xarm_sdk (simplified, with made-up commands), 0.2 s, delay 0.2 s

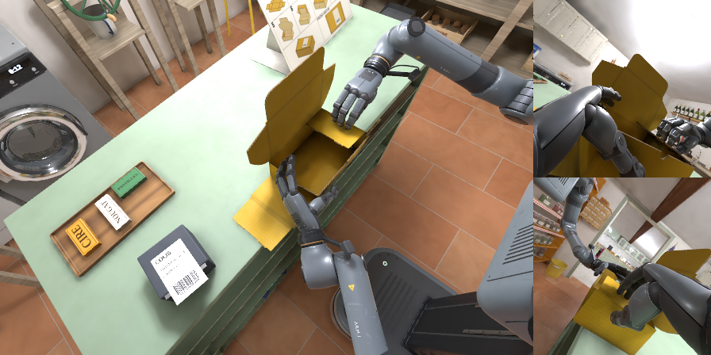R 488 -133 83, -2 57 -82, 0 82 57, 33, tips 17 23 124, 26 71 125, 6 73 125, -15 72 121. L 471 55 76, 31 -95 -6, -86 -25 -45, 96, tips 17 21 117, 30 -114 119, 6 -115 120, -19 -115 116. Base. Camera 310 339 646, 37 -32 -87, -75 -65 -8
right.set_servo_cartesian([487.7, -133.2, 83.1, 145.0, -0.8, -179.5])
right.set_gripper_position(291)
right.move_thumb(16.5, 22.6, 123.8)
right.move_index(25.7, 71.3, 124.6)
right.move_middle(5.6, 72.6, 124.7)
right.move_ring(-14.8, 71.6, 121.1)
left.set_servo_cartesian([470.7, 54.6, 75.9, -98.0, -62.9, -155.0])
left.set_gripper_position(850)
left.move_thumb(17.0, 20.6, 117.2)
left.move_index(29.9, -113.8, 118.8)
left.move_middle(5.6, -114.8, 119.9)
left.move_ring(-18.8, -114.9, 116.4)
base.move(0.0, 0.0, 0.0)

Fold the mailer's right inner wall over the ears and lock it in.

right.set_servo_cartesian([488.9, -127.4, 71.7, 163.5, -1.1, -179.8])
right.set_gripper_position(277)
right.move_thumb(17.1, 22.2, 123.7)
right.move_index(25.8, 71.2, 124.6)
right.move_middle(5.6, 69.1, 124.6)
right.move_ring(-15.0, 71.6, 121.2)
left.set_servo_cartesian([471.0, 55.2, 65.4, -99.4, -66.3, -153.8])
left.set_gripper_position(846)
left.move_thumb(16.9, 21.5, 117.3)
left.move_index(29.4, -113.4, 118.8)
left.move_middle(5.6, -115.0, 119.5)
left.move_ring(-17.8, -106.1, 119.4)
base.move(-0.1, 0.0, 0.0)
